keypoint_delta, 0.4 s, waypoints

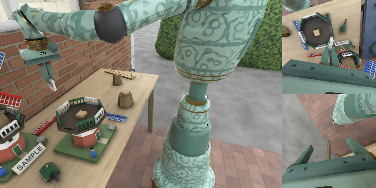R 389 443 1149, 1 100 -1, -54 0 -84, 110. L -355 264 555, -1 100 0, -68 0 -73, 7. Base. Camera 1402, 0 51 86, 100 1 0

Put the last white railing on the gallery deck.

R500500500 L525635459511500502490499500 B500500500
